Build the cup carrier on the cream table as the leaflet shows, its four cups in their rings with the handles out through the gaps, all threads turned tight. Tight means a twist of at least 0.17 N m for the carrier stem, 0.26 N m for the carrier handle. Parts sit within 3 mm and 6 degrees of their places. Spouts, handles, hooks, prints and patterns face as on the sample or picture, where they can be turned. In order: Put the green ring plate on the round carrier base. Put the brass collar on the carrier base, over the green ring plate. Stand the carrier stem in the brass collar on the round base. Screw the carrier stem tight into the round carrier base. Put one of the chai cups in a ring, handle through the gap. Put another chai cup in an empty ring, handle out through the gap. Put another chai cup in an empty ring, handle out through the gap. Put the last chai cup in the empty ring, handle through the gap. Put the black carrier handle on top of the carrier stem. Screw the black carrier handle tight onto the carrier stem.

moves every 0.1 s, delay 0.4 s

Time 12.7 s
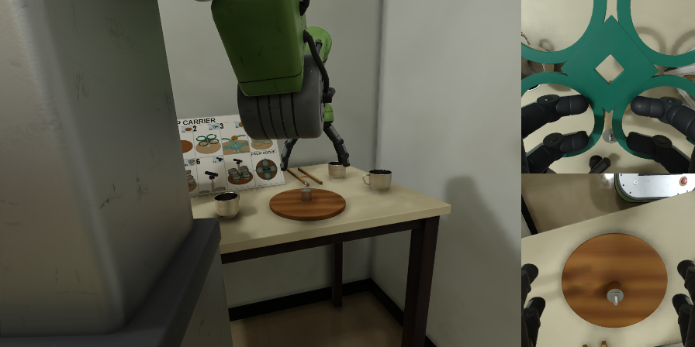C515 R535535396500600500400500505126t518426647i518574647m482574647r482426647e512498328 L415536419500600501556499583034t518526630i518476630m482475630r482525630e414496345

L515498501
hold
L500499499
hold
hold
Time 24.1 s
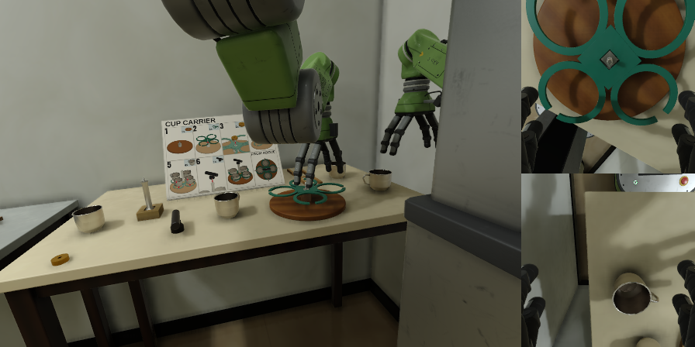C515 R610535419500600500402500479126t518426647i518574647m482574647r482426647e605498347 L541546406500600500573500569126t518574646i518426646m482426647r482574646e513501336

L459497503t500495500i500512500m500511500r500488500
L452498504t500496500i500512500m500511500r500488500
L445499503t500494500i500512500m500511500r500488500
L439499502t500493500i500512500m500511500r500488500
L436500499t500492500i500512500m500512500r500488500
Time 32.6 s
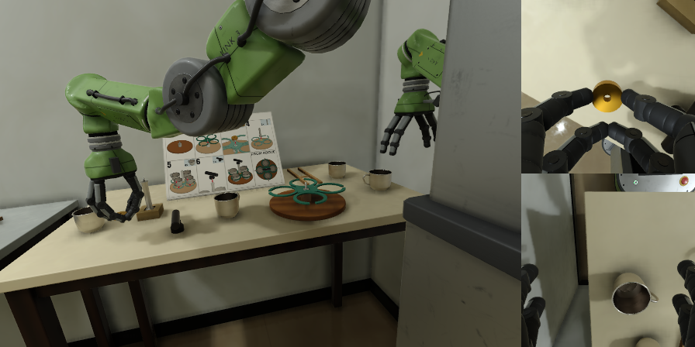C515 R609535419500600500402500479126t518426647i518574647m482574647r482426647e605498347 L425552380499600500573501569024t518519646i518478646m482495646r482506646e488496337

L561493526
L562493523
L563493519
L564493516
L565493513
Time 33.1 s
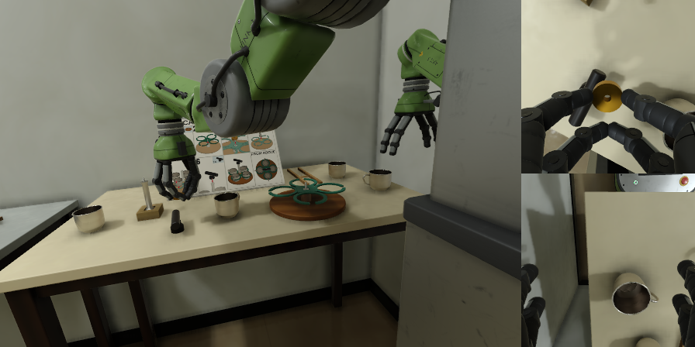C515 R610535419500600500402500479126t518426647i518574647m482574647r482426647e605498347 L458548398499600500573501569024t518519646i518478646m482495646r482506646e501497335

L566493511
L565493508
L564493506
L560494504
L556495504
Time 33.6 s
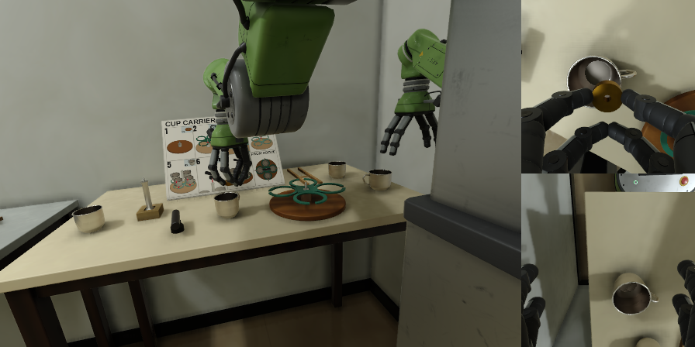C515 R610535419500600500402500479126t518426647i518574647m482574647r482426647e605498347 L490544406499600500573501569024t518519646i518478646m482495646r482506646e507497333

L550496503
L545498503
L539501502
L533503502
L525507501
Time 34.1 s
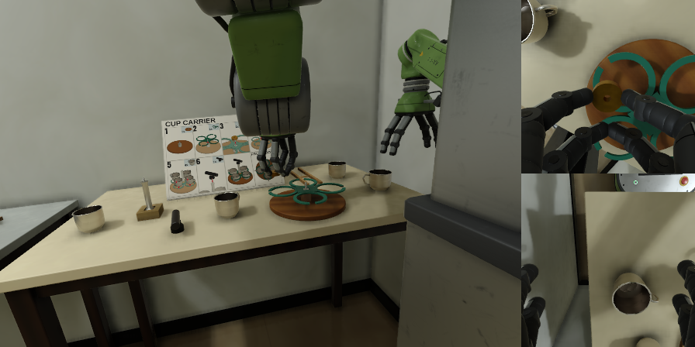C515 R610535419500600500402500479126t518426647i518574647m482574647r482426647e605498347 L520541409499600500573501569024t518519646i518478646m482495646r482506646e510498335

L517509501
L509510500
L503509499
L501505499
hold
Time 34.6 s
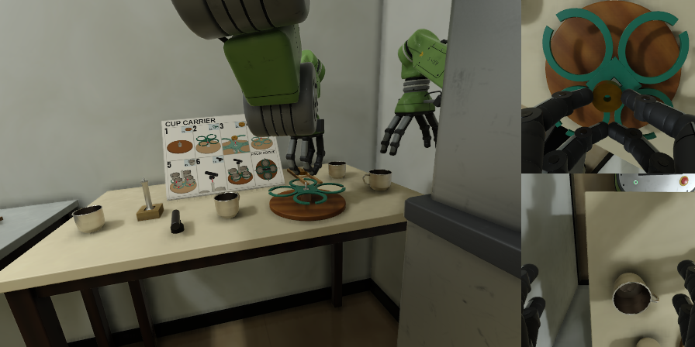C515 R610535419500600500402500479126t518426647i518574647m482574647r482426647e605498347 L536544411499600500573501569024t518519646i518478646m482495646r482506646e513499340

hold
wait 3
L498500498
hold
hold
hold
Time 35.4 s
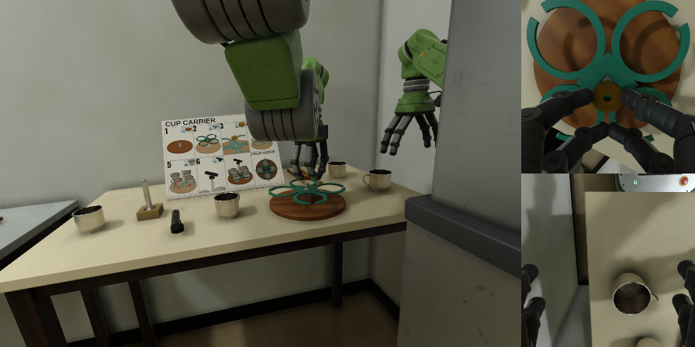C515 R610535419500600500402500479126t518426647i518574647m482574647r482426647e605498347 L537547411500600500573500569024t518519646i518478646m482495646r482506646e513501339

L500501500
L501504500
L501507500
L500508499
L499509499
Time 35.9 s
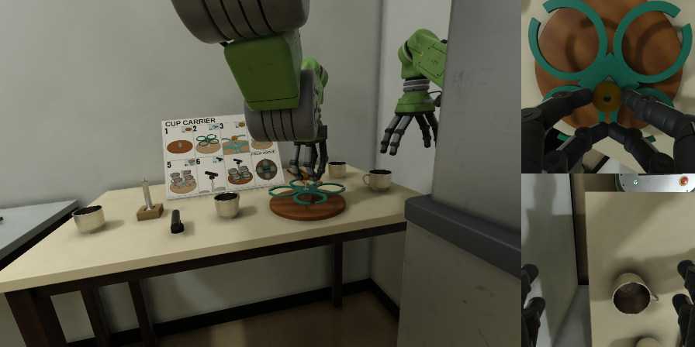C515 R610535419500600500402500479126t518426647i518574647m482574647r482426647e605498347 L536547411500600500573500569024t518519646i518478646m482495646r482506646e513501339

L499509499
L500508499
L500507499
L500504499
L500503499
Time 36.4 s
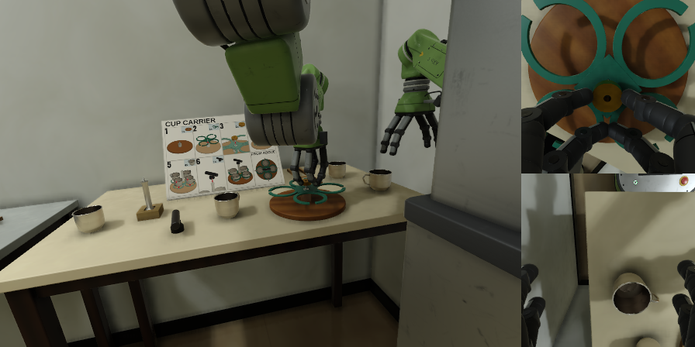C515 R610535419500600500402500479126t518426647i518574647m482574647r482426647e605498347 L537552411500600500573500569024t518519646i518478646m482495646r482506646e513503339

hold
hold
hold
Lt500495498i500507498m500506497r500494497
Lt500499500i500501500m500501500r500499500
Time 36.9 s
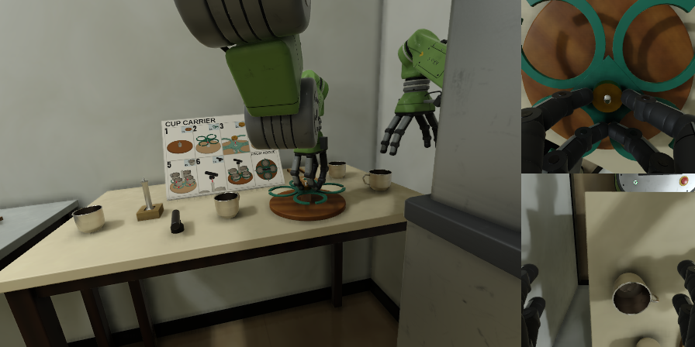C515 R610535419500600500402500479126t518426647i518574647m482574647r482426647e605498347 L537555411500600500573500569024t518519646i518478646m482495646r482506646e513503339

Lt500501500i500499500m500499500r500501500
Lt500502500i500499500m500498500r500502500
Lt500502500i500498500m500498500r500502500
Lt500503500i500497500m500497500r500503500
Lt500508500i500492500m500487500r500513500
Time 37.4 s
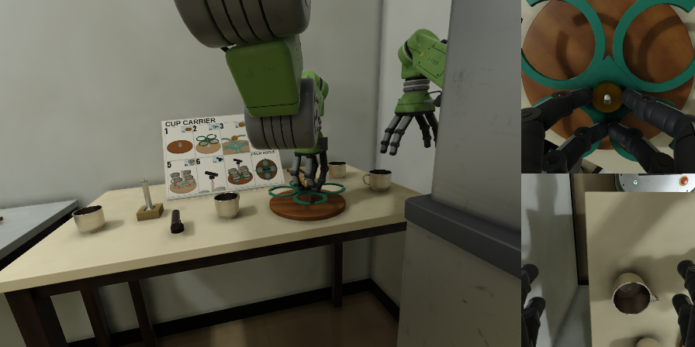C515 R610535419500600500402500479126t518426647i518574647m482574647r482426647e605498347 L537554411500600500573500569028t518521647i518477647m482493646r482508646e513503339

Lt500506500i500493500m500482500r500516500
Lt500503500i500497500r500514500
Lt500499500i500501500
Rt500505500i500495500m500495500r500505500 L500496499i500503500
Rt500511500i500489500m500489500r500511500 L500488499i500504500
Rt500511500i500489500m500489500r500511500 L497480499500498500500t500496500i500505500m500502500r500498500
Rt500509499i500489499m500489499r500511499 L493475499500494500500t500499500i500502500m500501500r500500501
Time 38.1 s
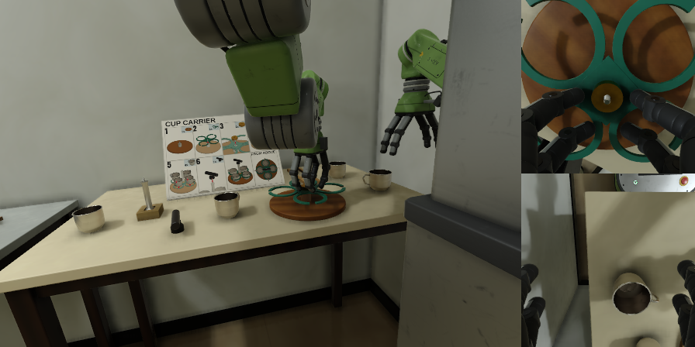C515 R610535420500600500402500479126t518426647i518574647m482574647r482426647e605498347 L537554411500600500573500569042t518528647i518469647m482478646r482522646e513503339

Rt500507500i500489500m500489500r500511500 L483475500500489500500t500496499i500505499m500506499r500494499
Rt500506500i500489500m500489500r500511500 L470479501499485500500t500499500i500502500m500502500r500498500
Rt500506500i500488500m500488500r500512500 L458483503499481500500t500497499i500504499m500503499r500496499
Rt500506500i500489500m500489500r500511500 L450486504500478500500t500500501i500501500m500499500r500501500
Rt500507500i500489500m500489500r500511500 L444488504500475500500
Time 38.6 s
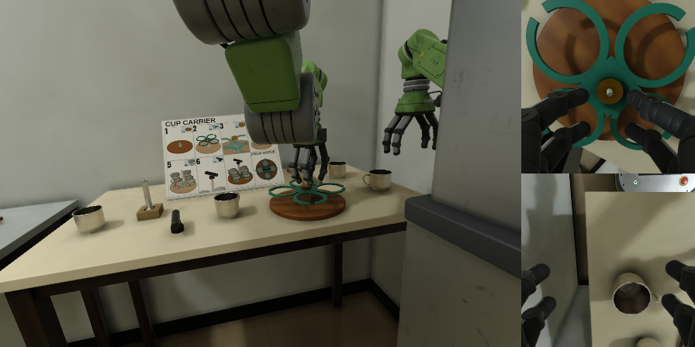C515 R610535419500600500402500479103t518440647i518559647m482559647r482441647e605498347 L535546411500600500569500573034t518524647i518475647m482475646r482525647e513500339

Rt500508500i500488500m500488500r500512500 L441490503500474501500m500499501
Rt500509500i500488500m500488500r500512500 L440491504500474501500
Rt500509500i500488500m500488500r500512500 L439491504500473501500t500500499e489490510
Rt500509500i500488500m500488500r500512500 L439491504500473501500e487490512
Rt500511500i500488500m500488500r500512500 L439491504500473501500e485492515
